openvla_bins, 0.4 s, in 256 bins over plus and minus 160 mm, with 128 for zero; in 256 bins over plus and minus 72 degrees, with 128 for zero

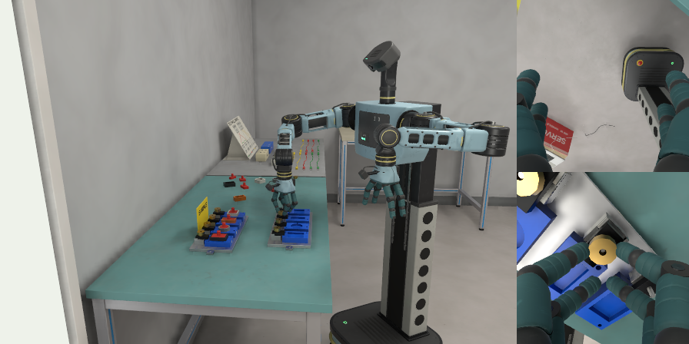R 107 155 1628, 3 97 25, -61 -18 77, 21, tips 18 -18 131, 19 19 131, -19 11 129, -19 -10 128. L 384 106 1234, 3 97 25, -37 -22 90, 112, tips 19 66 131, 19 -66 131, -19 -66 131, -19 66 131. Base. Camera 621, -3 -97 -25

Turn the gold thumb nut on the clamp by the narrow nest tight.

129 129 125 129 152 134 15 128 127 128 128 130 128 128 130 129 128 127 129 128 128 128 128 128 128 255 128 128 128 128 128 128 128 128 128 128 128 128 128 128 128
